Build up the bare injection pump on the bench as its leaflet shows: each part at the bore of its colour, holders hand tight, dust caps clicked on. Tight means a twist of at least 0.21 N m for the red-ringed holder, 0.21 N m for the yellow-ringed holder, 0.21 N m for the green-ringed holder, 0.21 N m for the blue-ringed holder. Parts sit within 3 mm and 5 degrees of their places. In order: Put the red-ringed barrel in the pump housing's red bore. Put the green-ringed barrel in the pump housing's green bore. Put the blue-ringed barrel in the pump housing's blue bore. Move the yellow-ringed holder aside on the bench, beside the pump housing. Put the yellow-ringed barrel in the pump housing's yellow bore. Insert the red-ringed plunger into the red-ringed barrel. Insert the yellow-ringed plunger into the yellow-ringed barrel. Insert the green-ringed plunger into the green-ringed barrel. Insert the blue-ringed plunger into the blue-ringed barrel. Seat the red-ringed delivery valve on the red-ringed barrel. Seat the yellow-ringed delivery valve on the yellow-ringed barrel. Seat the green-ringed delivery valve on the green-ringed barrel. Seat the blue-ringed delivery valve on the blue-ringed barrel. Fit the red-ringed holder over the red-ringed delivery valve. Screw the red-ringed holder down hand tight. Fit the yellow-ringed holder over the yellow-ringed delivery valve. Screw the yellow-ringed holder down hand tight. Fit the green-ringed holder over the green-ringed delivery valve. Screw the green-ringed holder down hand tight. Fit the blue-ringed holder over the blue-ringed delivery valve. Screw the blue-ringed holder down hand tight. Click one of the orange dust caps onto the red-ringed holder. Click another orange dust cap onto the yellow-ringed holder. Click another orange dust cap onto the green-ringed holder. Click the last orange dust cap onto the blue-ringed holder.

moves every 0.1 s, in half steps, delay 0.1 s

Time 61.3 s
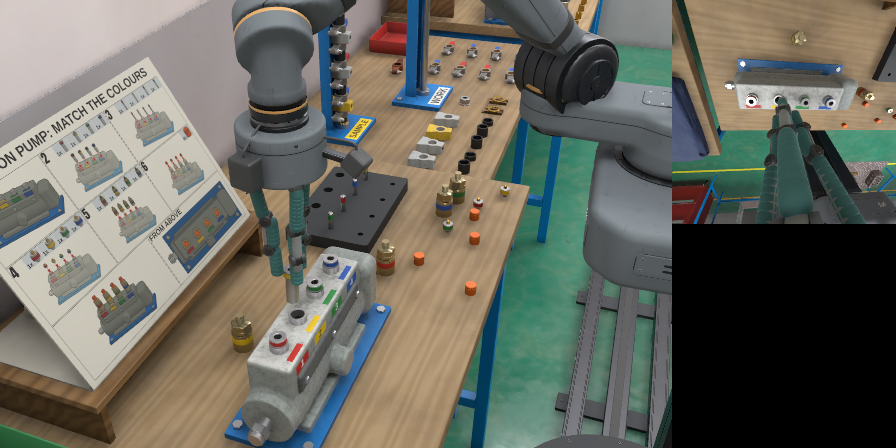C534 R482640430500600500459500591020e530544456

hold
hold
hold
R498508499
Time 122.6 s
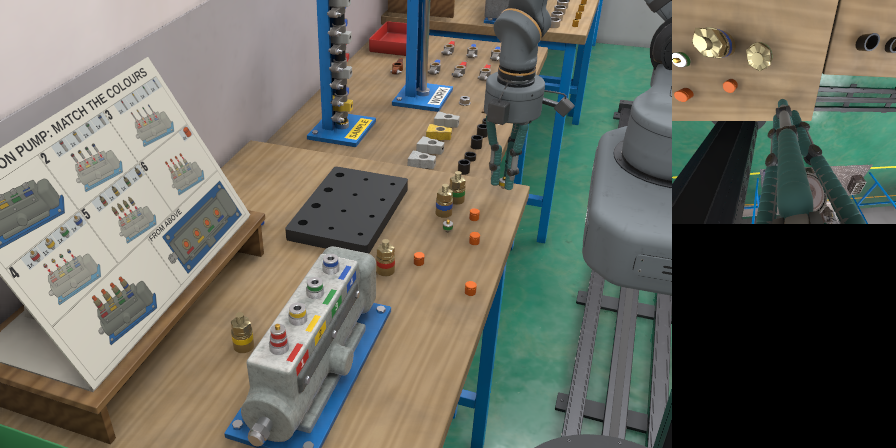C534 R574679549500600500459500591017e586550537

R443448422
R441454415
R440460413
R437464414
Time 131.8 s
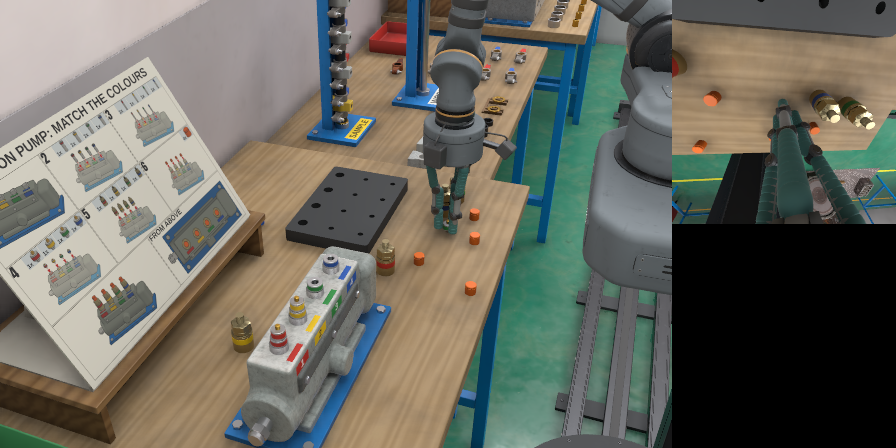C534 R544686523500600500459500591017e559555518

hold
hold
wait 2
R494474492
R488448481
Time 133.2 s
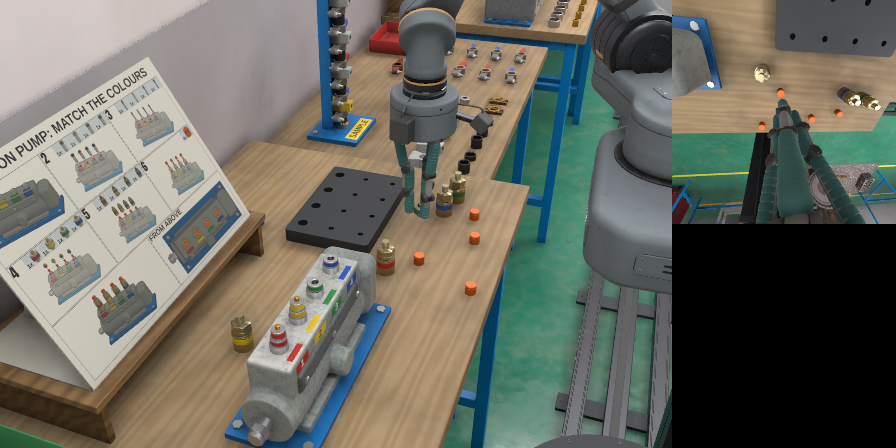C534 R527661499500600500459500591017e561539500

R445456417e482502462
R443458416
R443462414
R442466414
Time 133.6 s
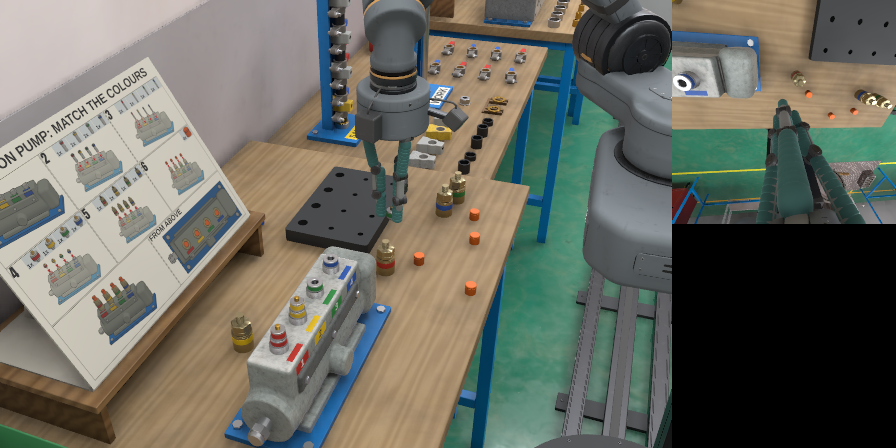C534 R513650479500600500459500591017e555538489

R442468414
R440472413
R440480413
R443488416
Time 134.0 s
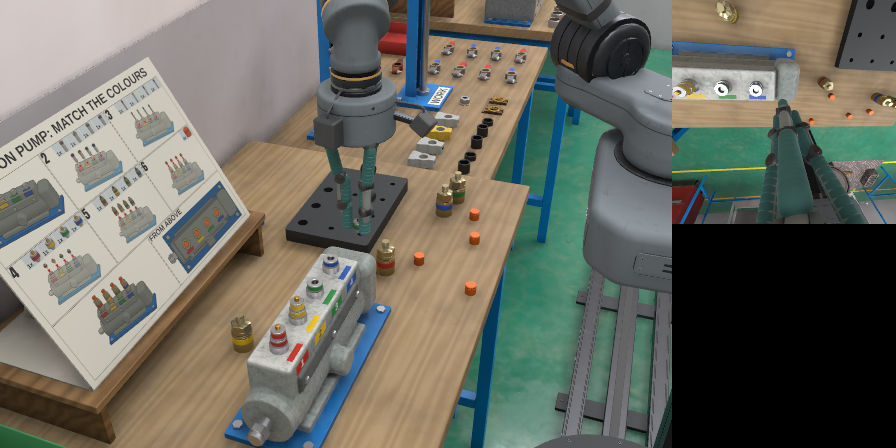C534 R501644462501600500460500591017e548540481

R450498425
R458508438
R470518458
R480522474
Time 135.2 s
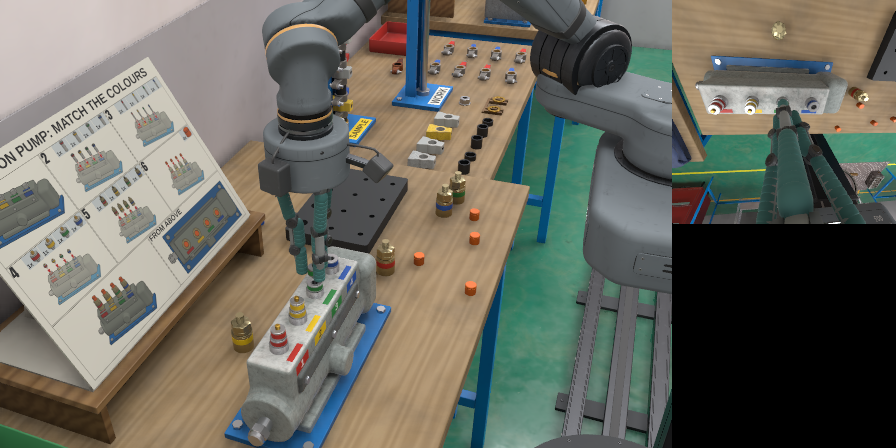C534 R487649443500600500459500591017e535549467

R500512500
R500508500
hold
hold
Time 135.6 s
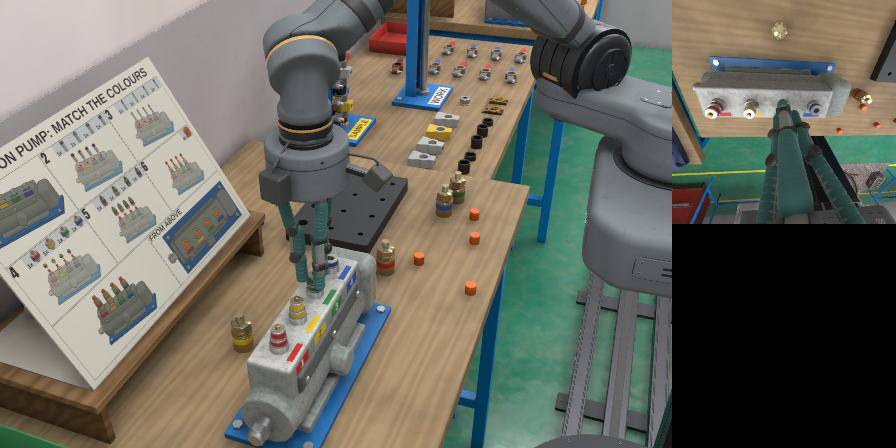C534 R487651443500600500459500591017e534550467

R500502500500500500515
R500502500500500500511
hold
hold
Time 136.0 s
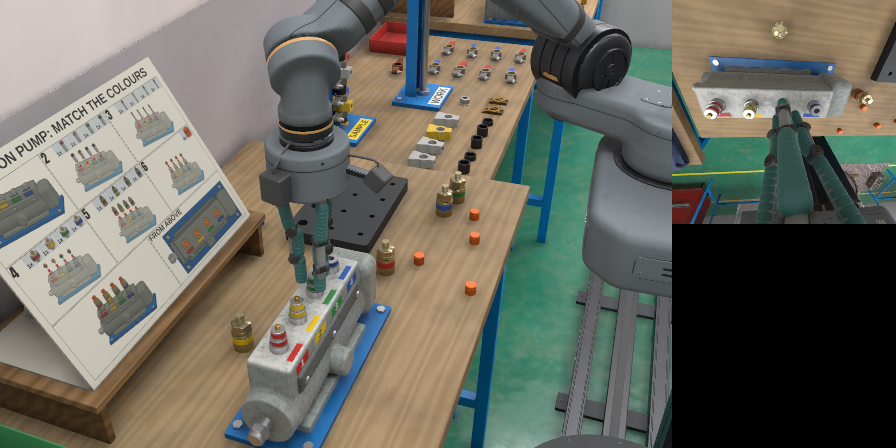C534 R487651443500600500460500591027e534550467

hold
hold
R499474504
R495452513
R489450538500500500503
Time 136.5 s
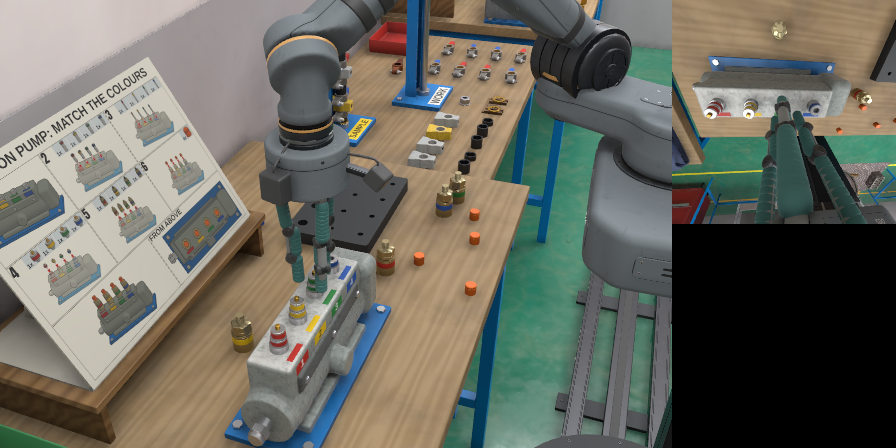C534 R487647443500600500459500591028e536548468

R479464565500500500503
R469482587
R466496596
R465506600
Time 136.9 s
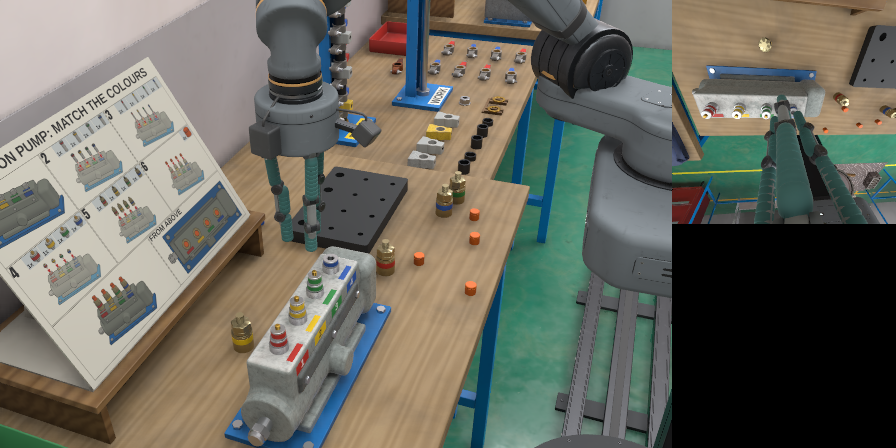C534 R483641458500600500460500591031e535546478

R467514599
R468518597
R468522597
R466526596
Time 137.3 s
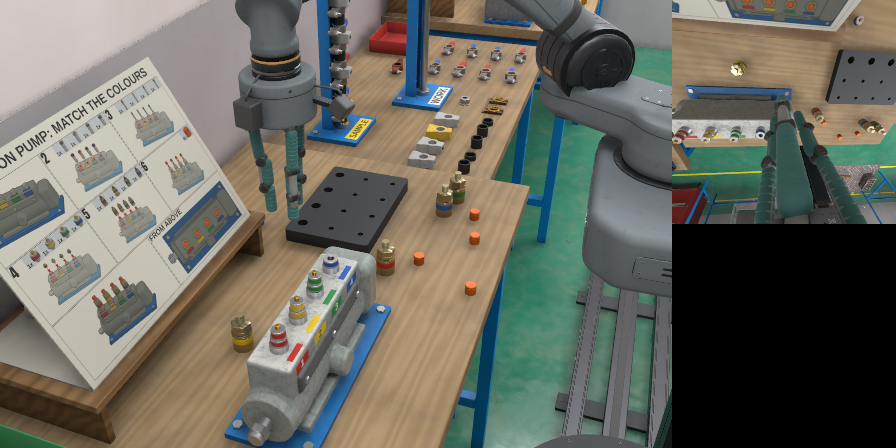C534 R477643477500600499459501591031e532549485

R467528594
R467530594
R467532594502500501500
R467536592
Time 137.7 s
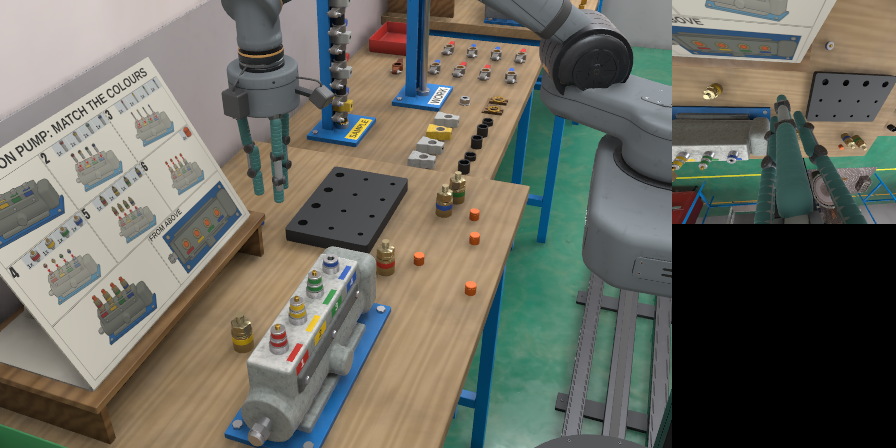C534 R470649498500600499459501591031e526555496

R468542590
R469546587
R471546583
R473546569
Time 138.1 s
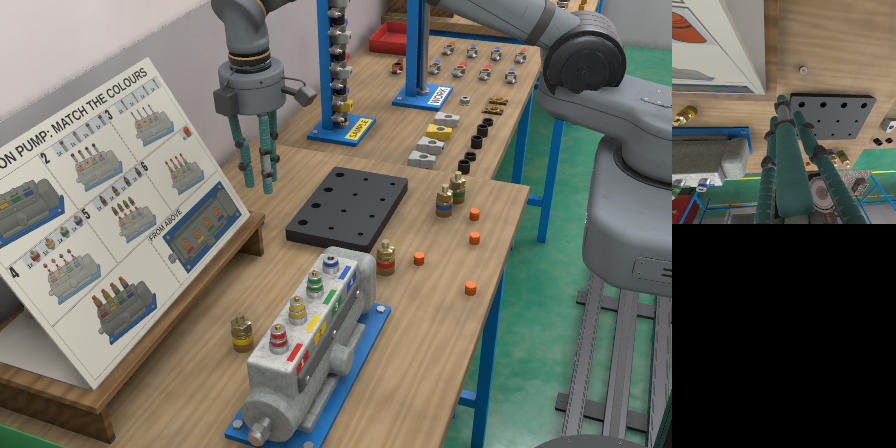C534 R464660520501600499459501591031e517570508

R479544554
R485536537
R490526522
R492514510
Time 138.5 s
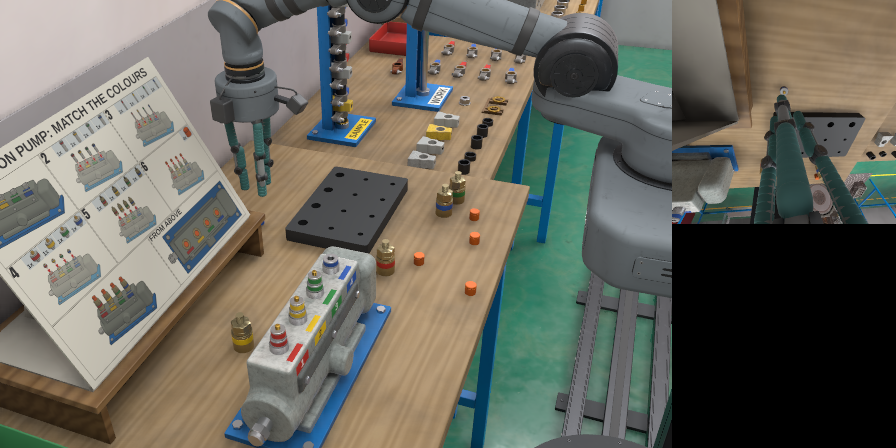C534 R460668530501600499460501591031e514578512

hold
R498500499
hold
R500504500
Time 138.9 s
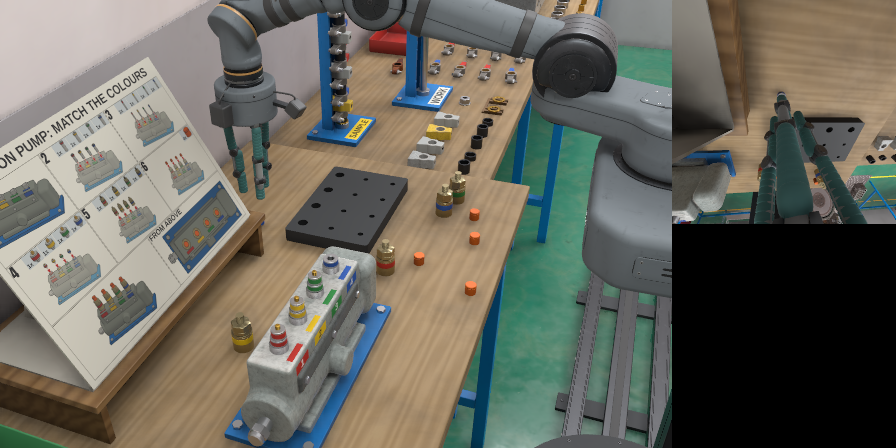C534 R460669532500600500459500591031e513580512

R500522500
R501544498
R499556497
R498558499
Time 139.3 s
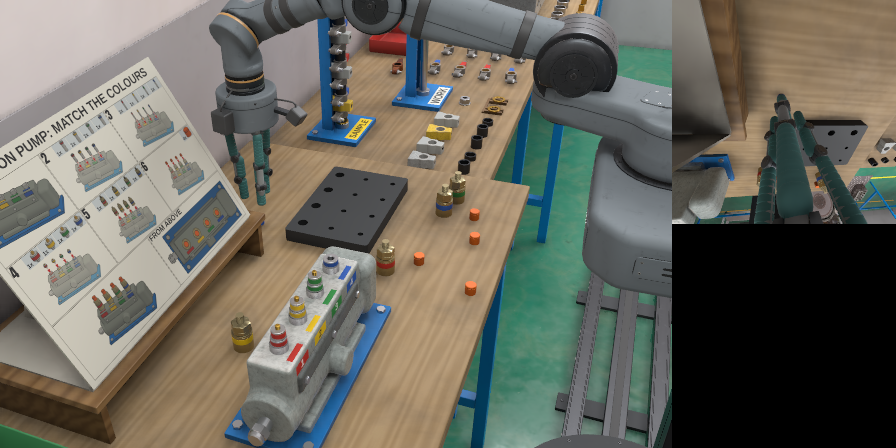C534 R460676532501600500459500591031e512584513

R499550502e501536504
R500538500
R500522500
R498510499
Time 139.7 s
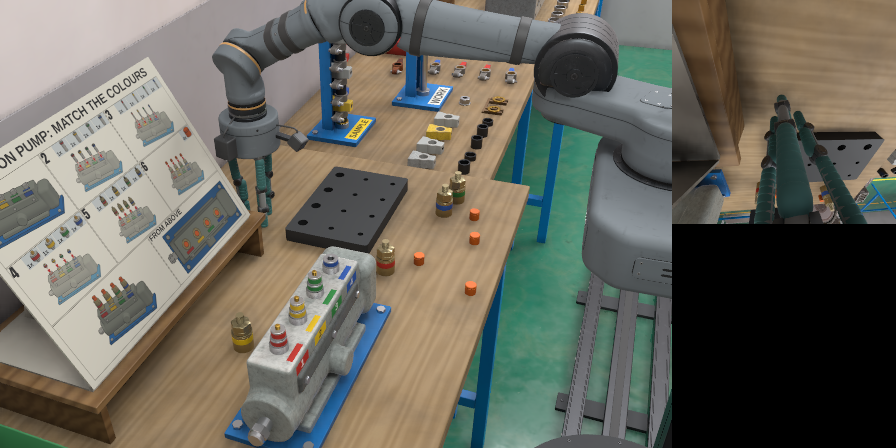C534 R460686532501600500459500591031e511590513

hold
R499500502
R499500502500500500481
hold
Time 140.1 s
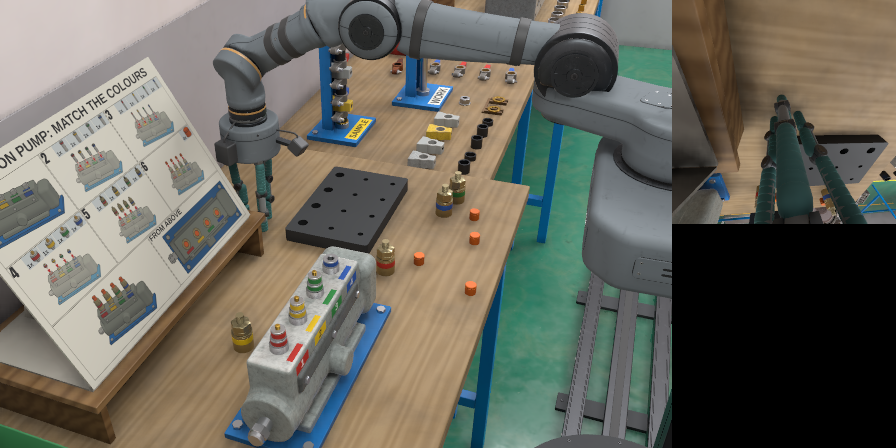C534 R460686532500600500459500591031e511591513

hold
hold
hold
hold
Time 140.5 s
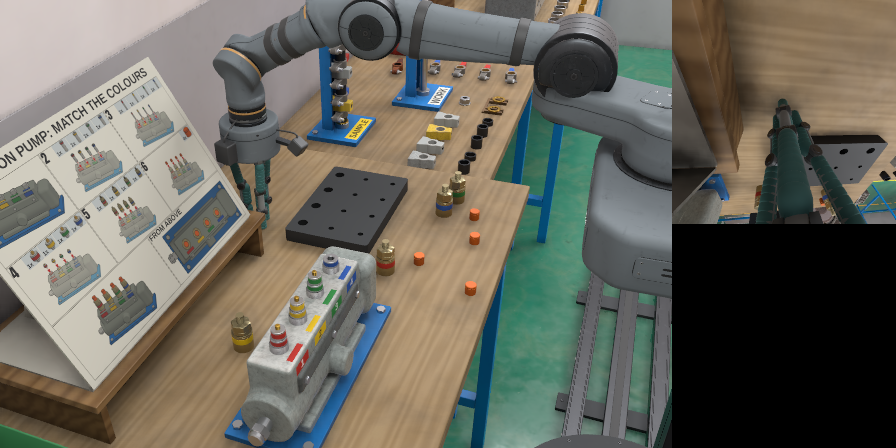C534 R460686532500600500459500591017e511591513

hold
hold
R503470497
R505442491
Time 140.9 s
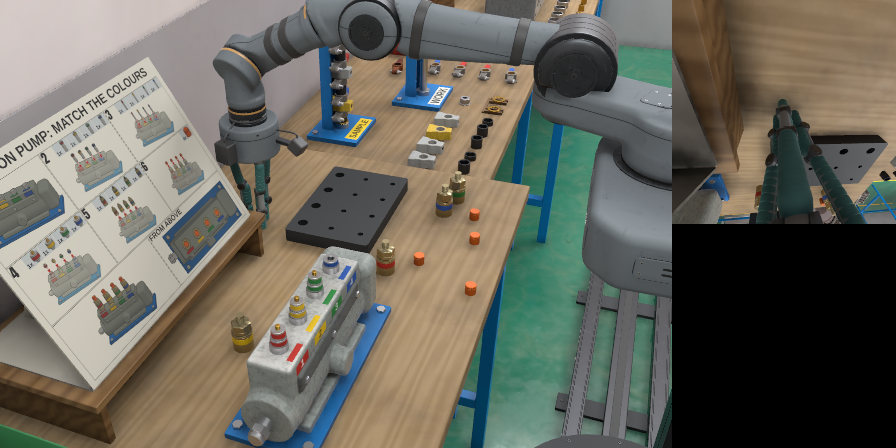C534 R460686532500600500459500591017e512589513

R516420474
R523416453
R530420439
R536430428
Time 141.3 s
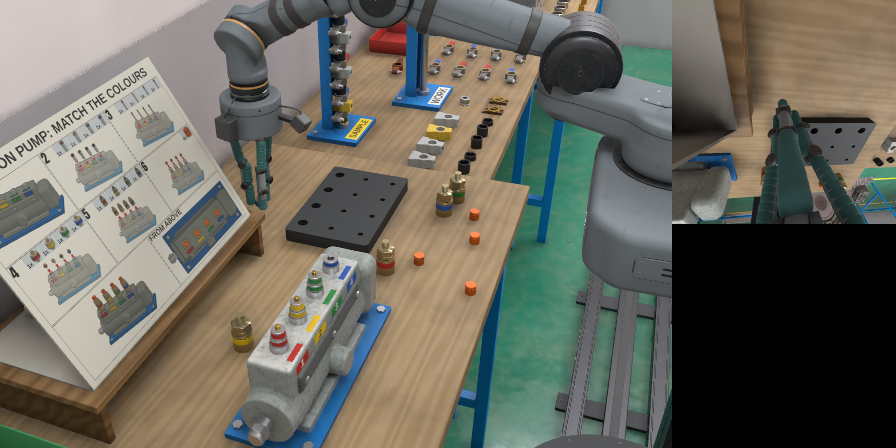C534 R462669525499600501459499591017e517572509

R539440420
R541448413
R543458409
R543464409e538460458
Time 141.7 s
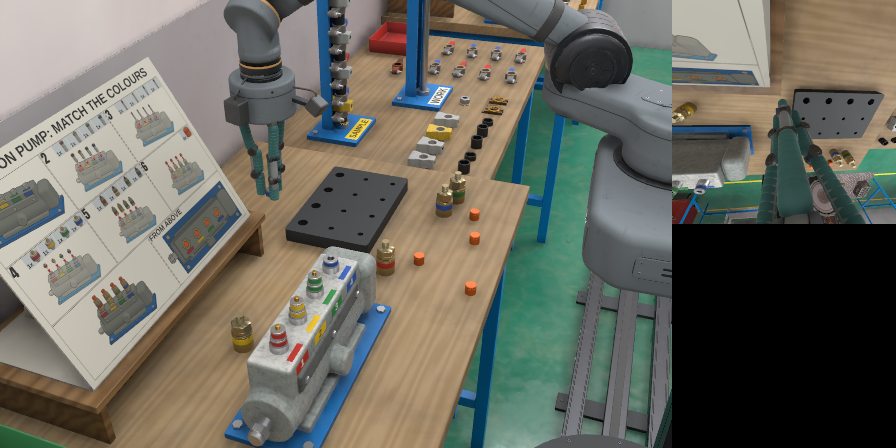C534 R470656507499600501459499591017e526557499

R543468407
R545472408
R544478405
R545482403
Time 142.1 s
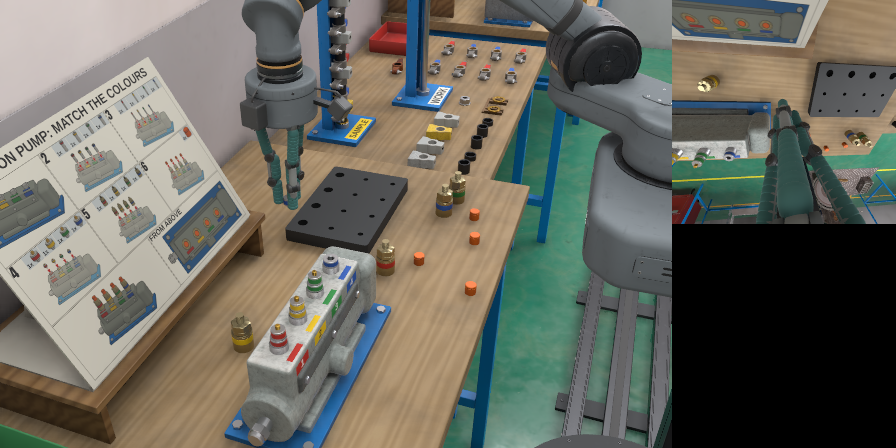C534 R478650490499600501460499591017e532551492

R545486403
R544488405
R538492418
R533496431
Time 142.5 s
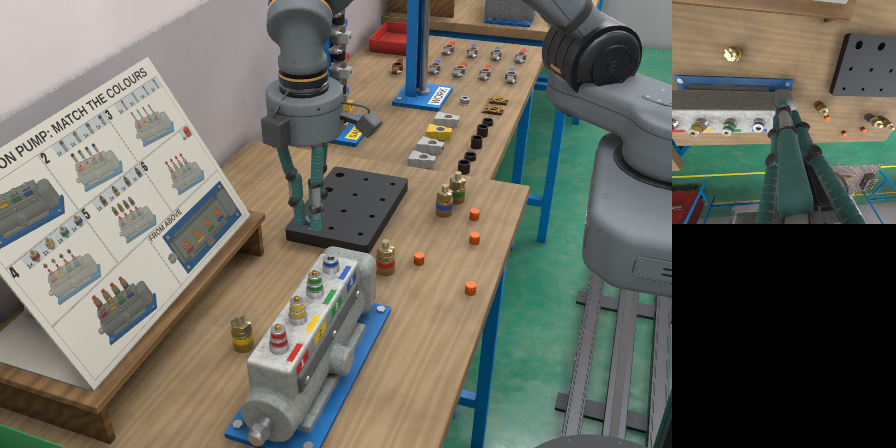C534 R487647469500600501460499591017e538546482

R525498447
R518500462
R509500480
R503500492
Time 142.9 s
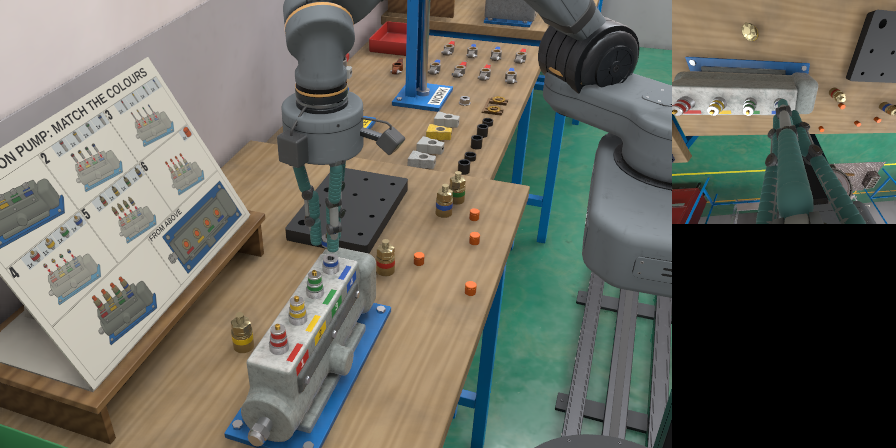C534 R492646457500600500460500591017e541544476

hold
hold
R500508500
R500516500
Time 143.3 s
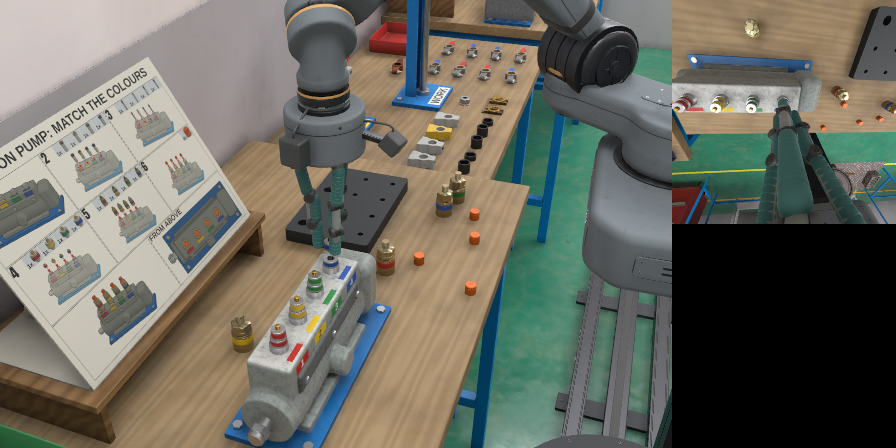C534 R493647456500600500459500591017e541544476

R500518500
R500518500
R500512500
R500506500
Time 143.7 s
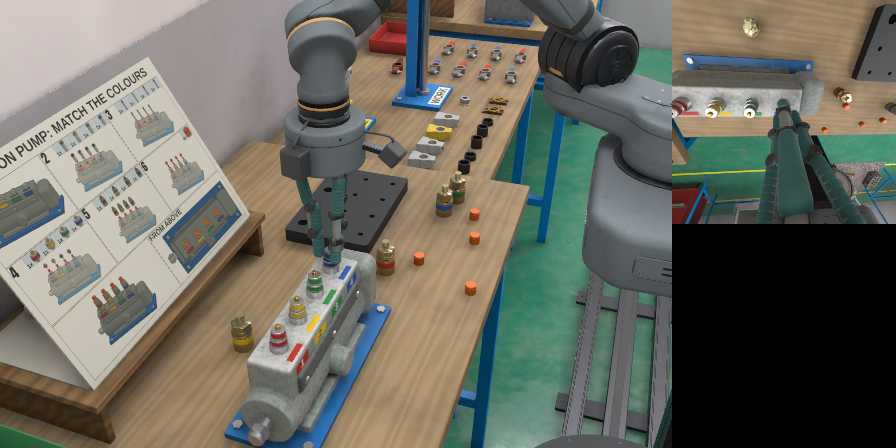C534 R493651455500600500459500591017e539546475

hold
hold
R500502500500500500515
R500502500500500500511
hold
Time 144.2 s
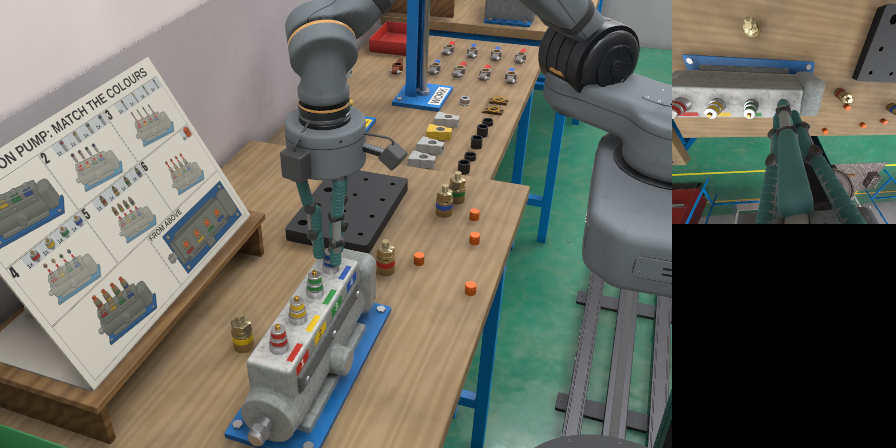C534 R493651455500600500459500591018e539546475

hold
hold
hold
R501482504
R506466513500502500513
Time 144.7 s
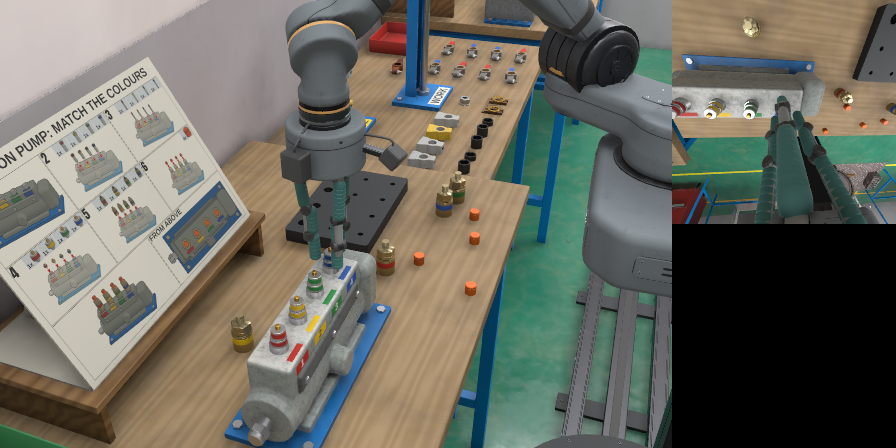C534 R493651456500600500459500591028e540545475

R520472539500506500500
R536492566500512500500
R543512583500516500500
R544524586500518500500
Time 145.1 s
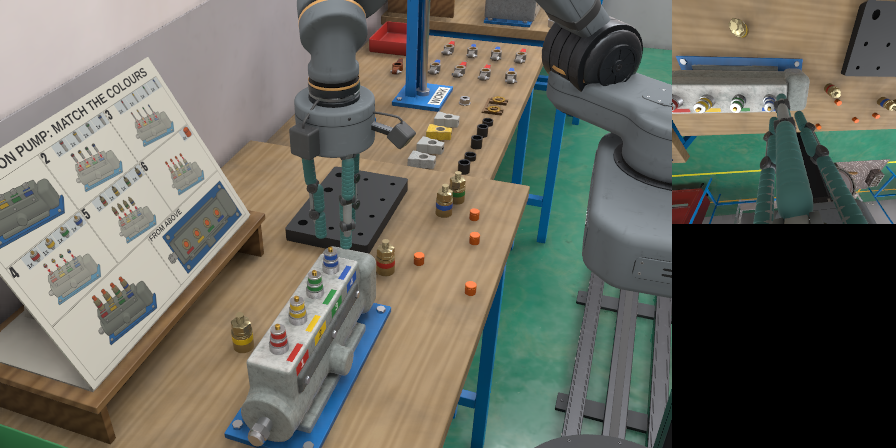C534 R497646463500600500464500593038e545542481

R545534584500518500500e532502547
R543540581499518497500
R540548578501518498500
R535554570500518500500
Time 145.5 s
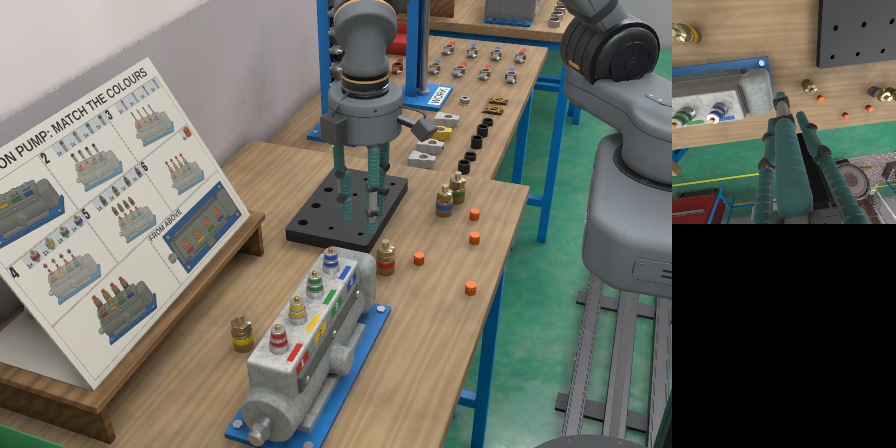C534 R507653481500600500476500597041e552542491

R529556555500516500500
R522550540500512500500
R512540526500508500500
R505530515
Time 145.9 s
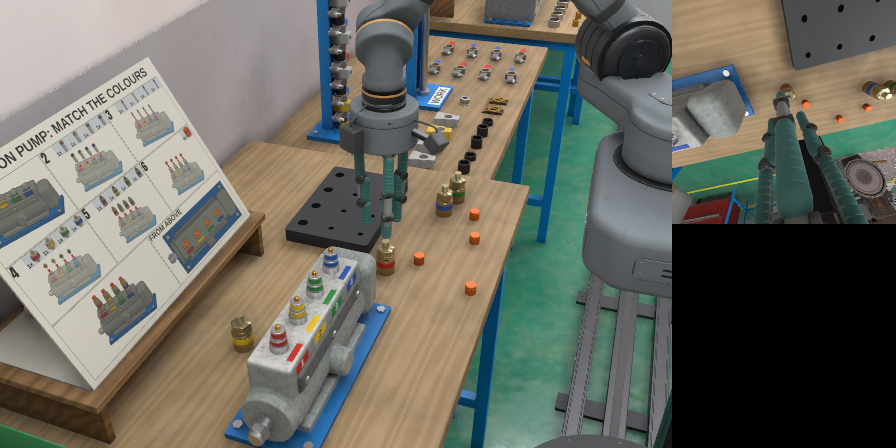C534 R514665494500600499488501599041e552545497

R502516507502502501500
R502506501
hold
hold
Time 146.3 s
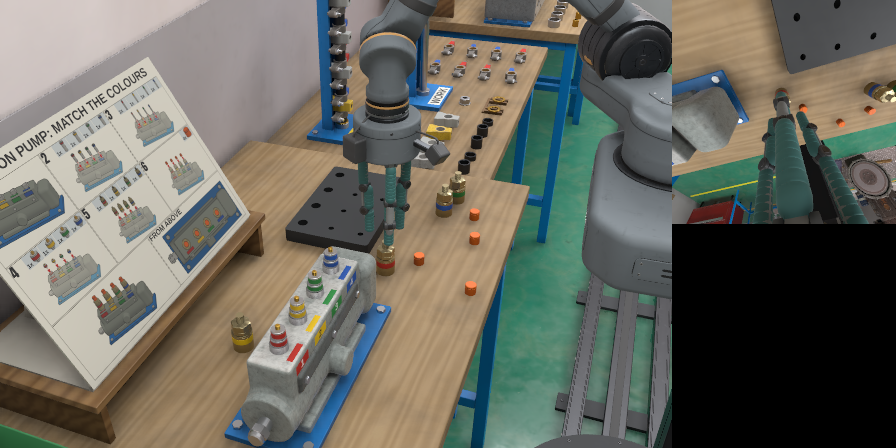C534 R515669496500600500490500600041e550547498

R500522500
R500544500
R498546499
R498536499
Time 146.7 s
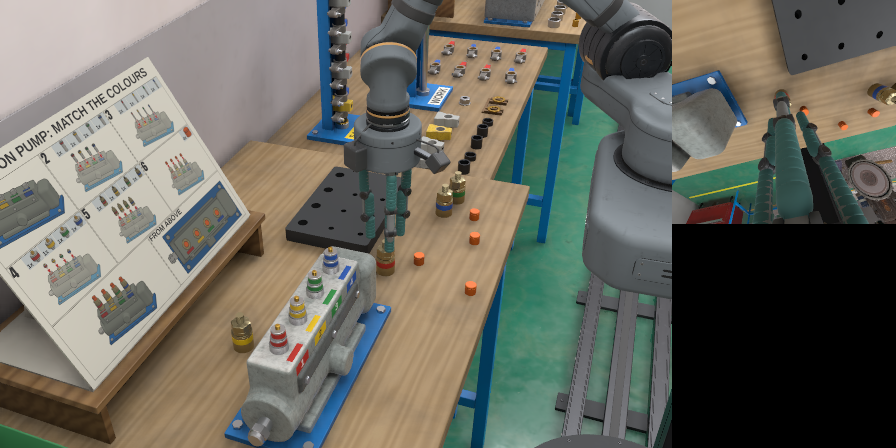C534 R515674496500600500490500599041e547550498

R500522500
R500510500
R500504500
hold
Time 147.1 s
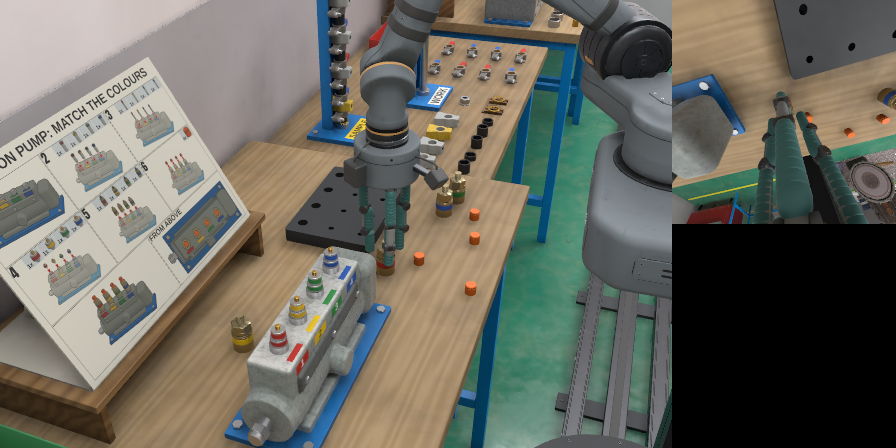C534 R515679495500600500490500599041e544554497

hold
R500500500500500500477
hold
hold
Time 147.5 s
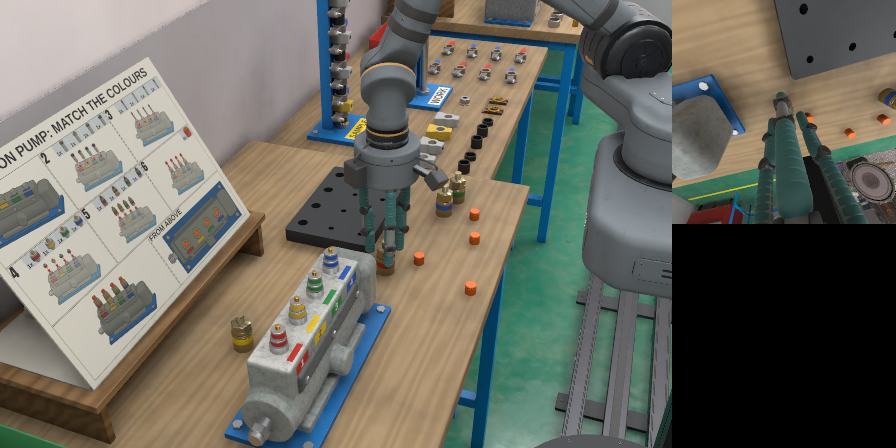C534 R515680495500600500490500600035e544554497

hold
hold
hold
hold
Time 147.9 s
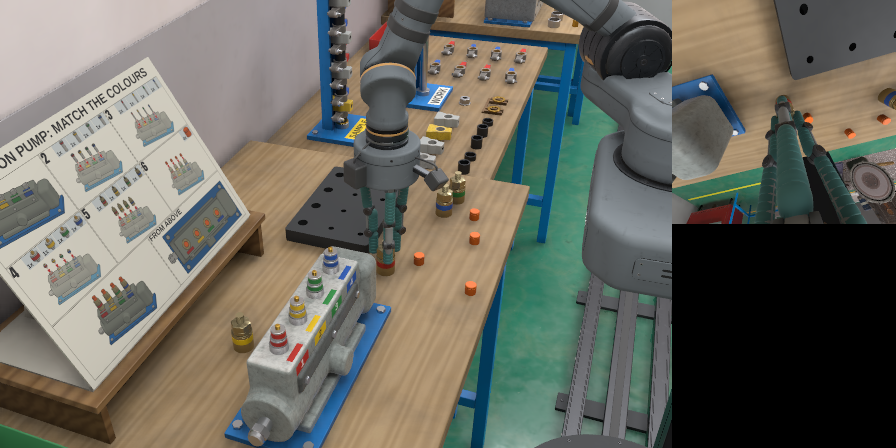C534 R515680495500600500490500600026e544554497

hold
hold
hold
R501468498500494500500
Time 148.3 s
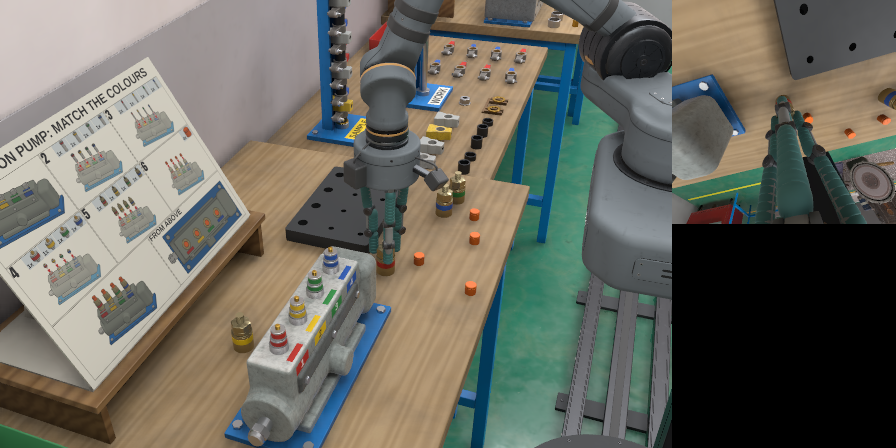C534 R515680495500600500490500599026e544554497

R498438495500484500500
R495418485500464500500
R490414473501446498500
R483416464501436498500
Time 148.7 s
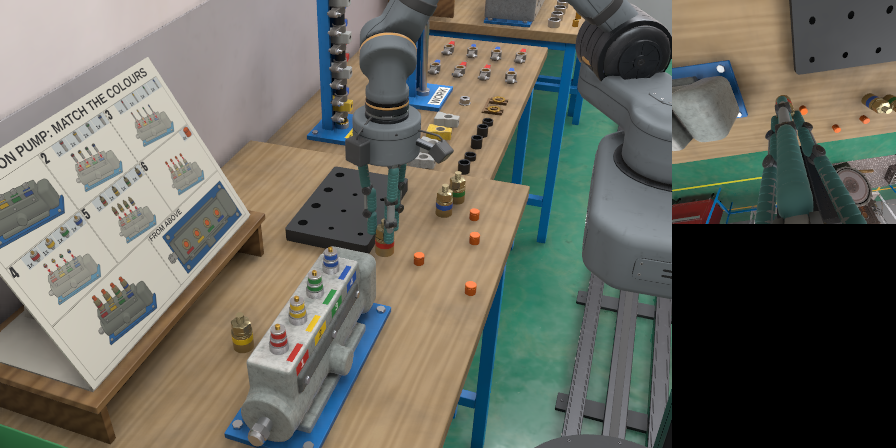C534 R513664492499600500465500594026e552544496

R479420457501432498500
R476426449500432500500
R474430442500434500500
R470436434500432500500
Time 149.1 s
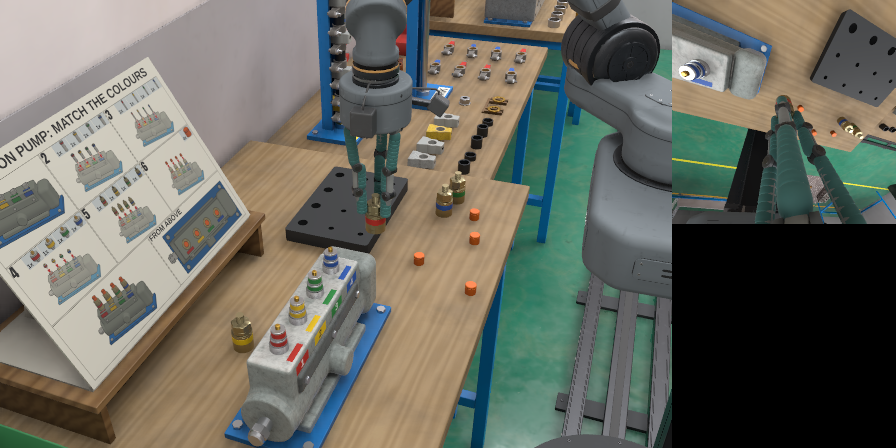C534 R508647482500600500425500566026e555538492

R468444429500432500500
R467452427500434500500
R465456426500434500500
R464464422500434500500
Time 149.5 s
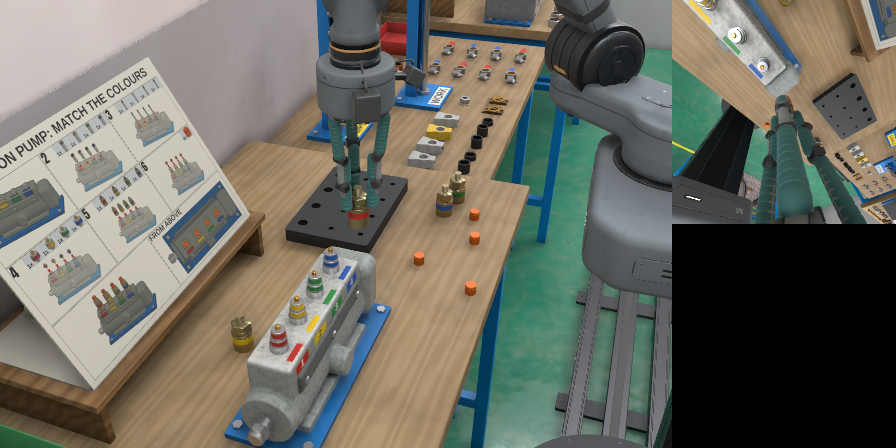C534 R502637468500600500404500527026e553537486

R463470419500434500500
R462478416502434501500
R462486415499434502500
R460492414499432502500
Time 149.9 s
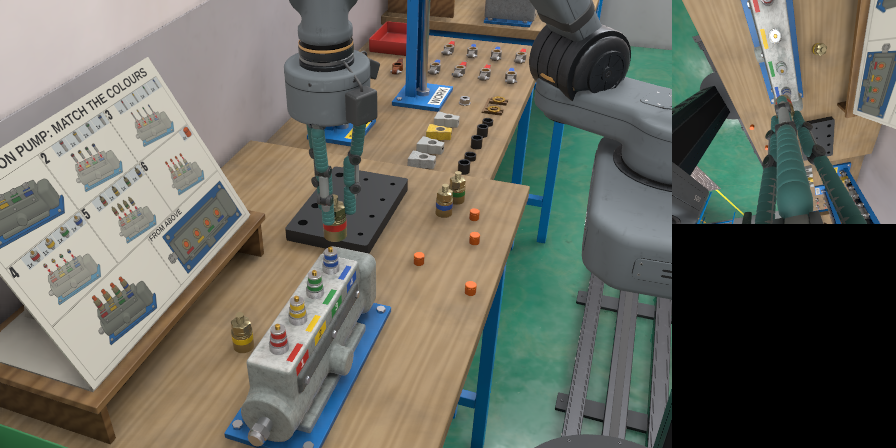C534 R492631448501600500404501471026e543539472

R460496416499434502500
R460504414499434502500
R460510414499434502500e456536438
R462514421499440502500e462538444
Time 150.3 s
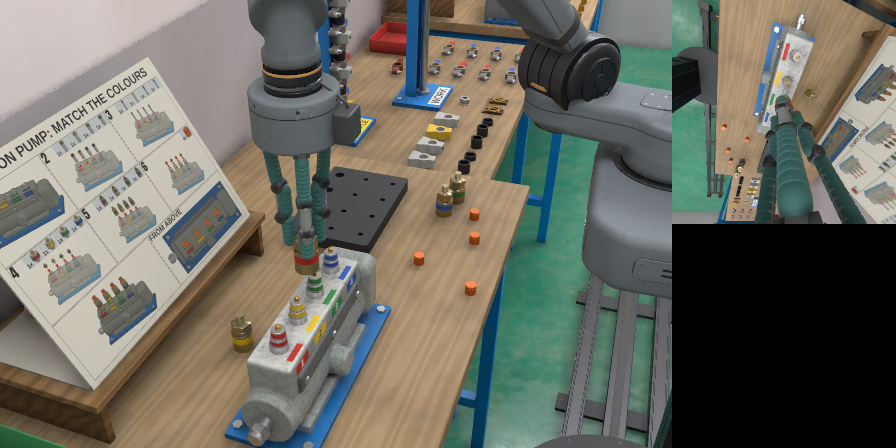C534 R485631432501600500426501433026e536543462

R465516430499448502500
R473516444499468502500
R481512457499486502500
R490506480
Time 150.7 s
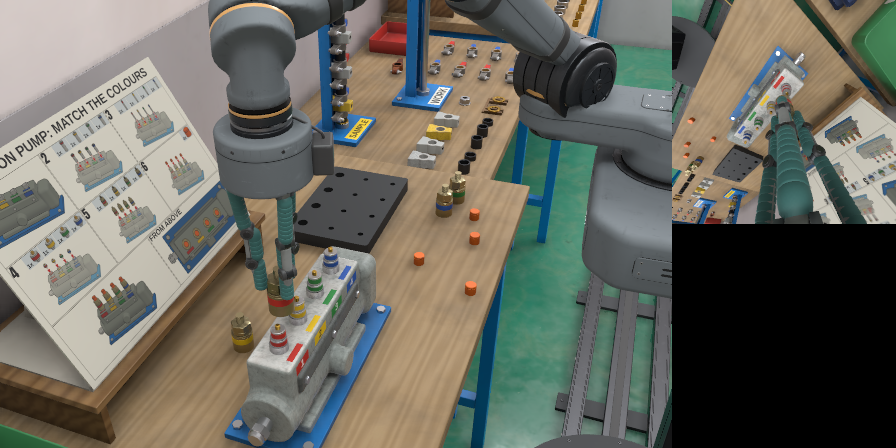C534 R477635417501600501451501413026e526552448

R498500495
hold
hold
R500508500
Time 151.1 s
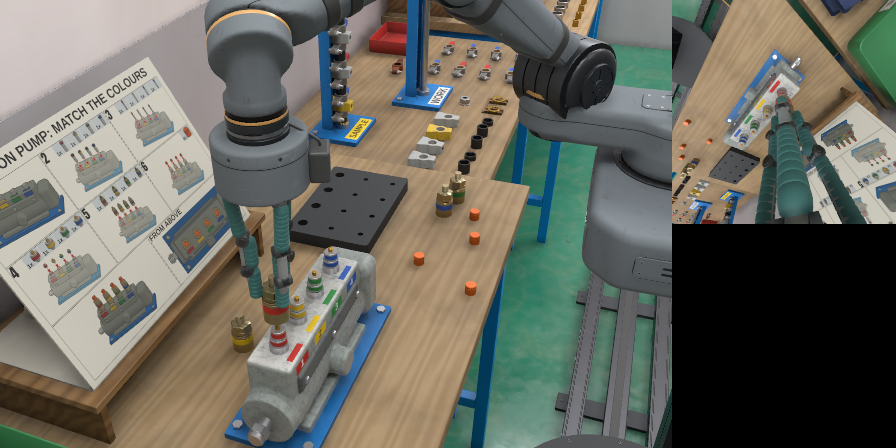C534 R477635417500600500451500413026e526552448

R500514500
R500518500
R500518500
R500522500
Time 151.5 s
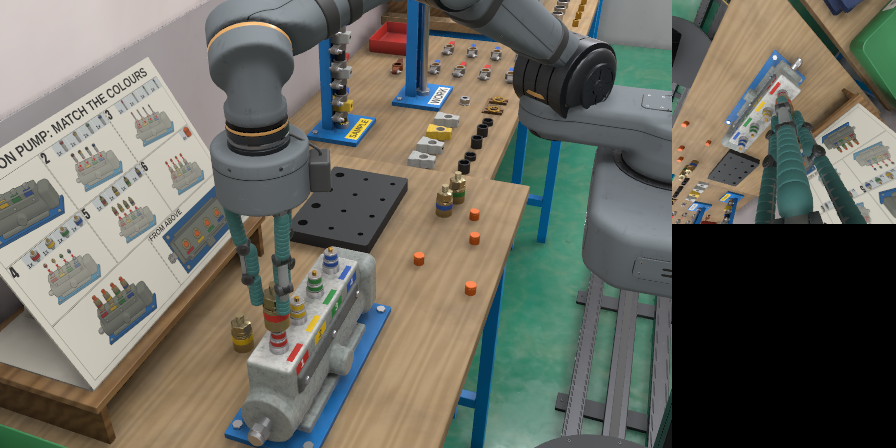C534 R477638417500600501451501413026e526553448

R500524500
R500522500
R500520500
R500516500
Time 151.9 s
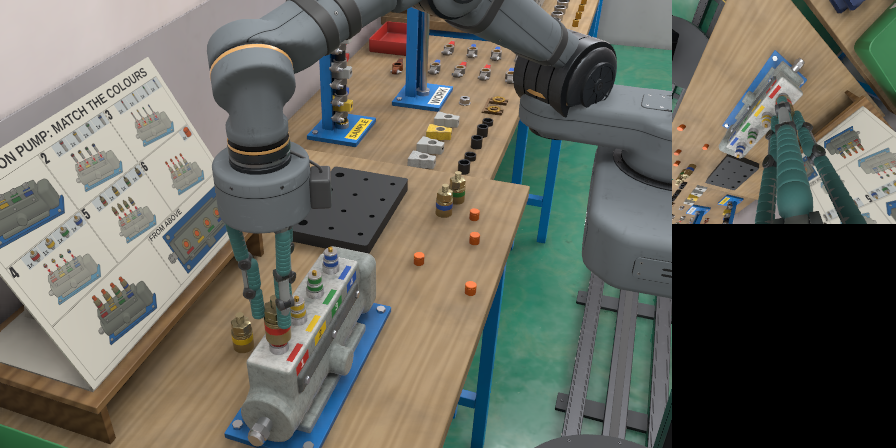C534 R477644417500600501451501413026e525556448

R500510500
R501504503
hold
hold
R502502501500544500500
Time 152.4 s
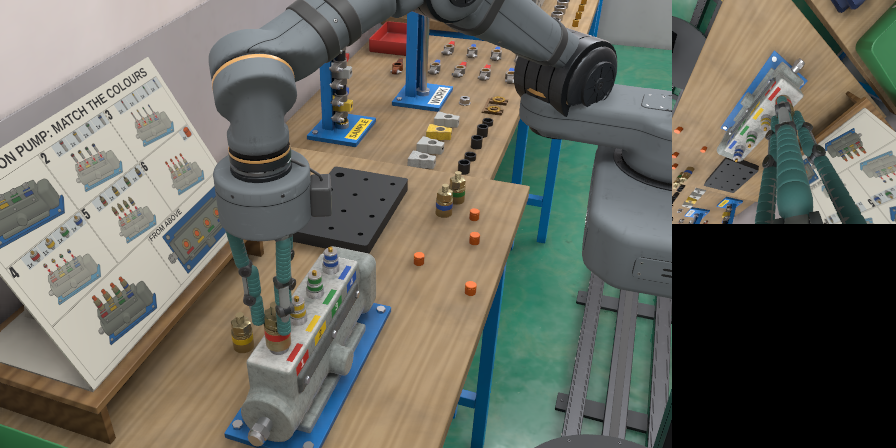C534 R477645417500600500451500413026e525556448

R502502501500592500500
R502502501500610500500
R501502503500612500500
R501502503498612499500e498510506
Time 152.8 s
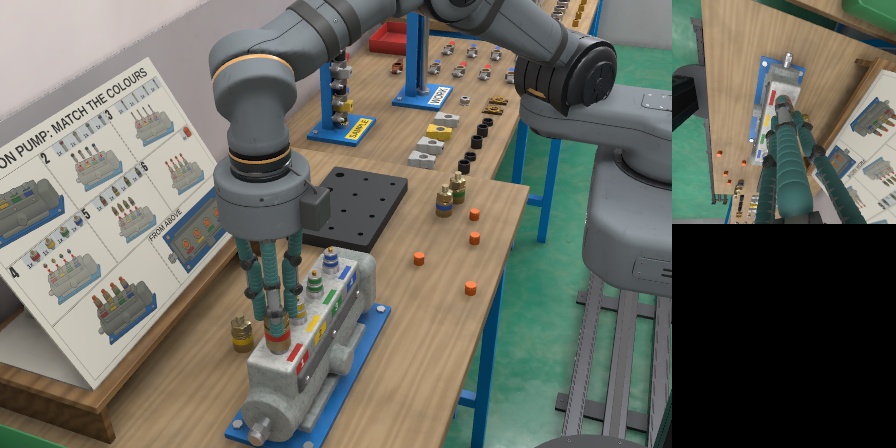C534 R477645417500600500409500459026e525556448

R501502503498612499500
R502502501498612499500
R502502501500612500500
R502502501501612498500
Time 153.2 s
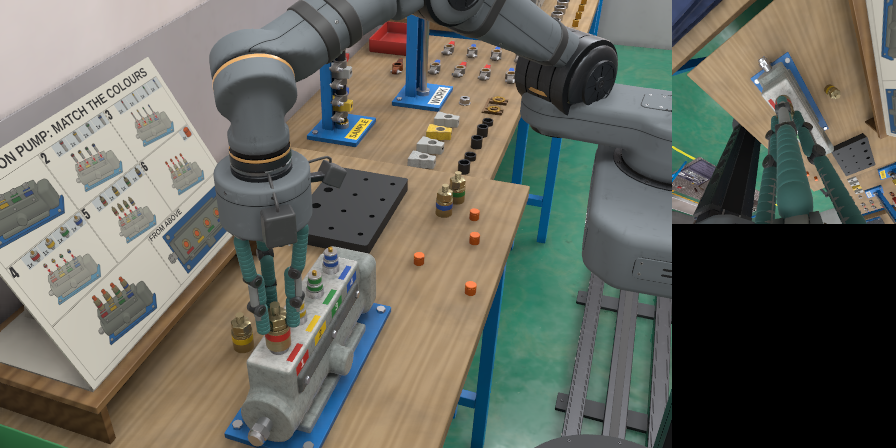C534 R477645417500600500408500540026e525557448

R502502501498612499500
R502502501498612499500e499508504
R502502501498610499500
R502502501498610499500
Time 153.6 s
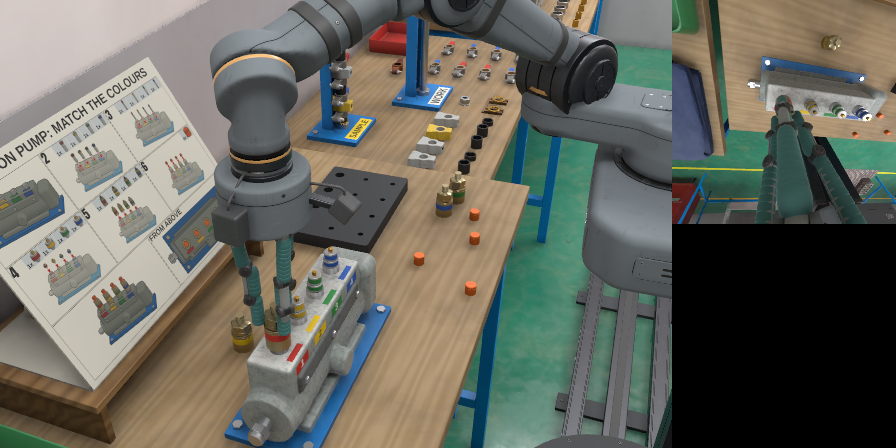C534 R477646417499600500459500591026e525558449

R502502501499612497500
R502502501499612497500e497514503
R502502501498612499500
R502502501500612500500
